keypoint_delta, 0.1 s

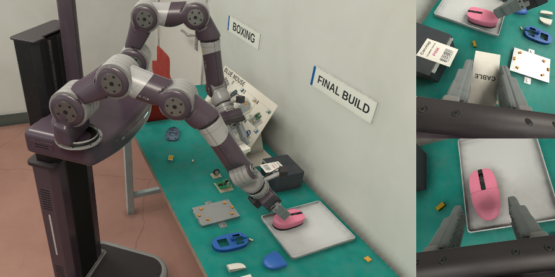R 272 809 939, 61 75 26, 39 1 -92, 66. L 159 729 1172, 42 64 -64, -84 0 -54, 39. Base. Camera 1698, 3 52 85, 100 -6 0

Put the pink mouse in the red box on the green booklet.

R508503504502499499502498499 L499500500504499502497499497 B500500500
